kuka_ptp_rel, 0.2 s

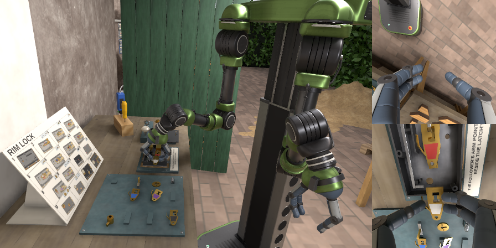R joints -15 -6 117 -28 -77 -140, 478 -173 45, 7 -2 -100, -89 45 -7, 28, tips 0 -23 129, 12 21 130, -12 22 130. L joints 36 1 137 -35 -110 -143, 324 468 182, 0 0 -100, -5 100 0, 43, tips 0 31 145, 12 -29 146, -12 -30 146. Torso joints 669. Base. Camera 859 735 616, -47 -80 -37, -87 48 6

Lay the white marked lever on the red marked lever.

R: PTP_REL {A1 6.32, A2 -4.18, A3 3.98, A4 3.59, A5 3.34, A6 -5.90}
R: GRIP(12.8)
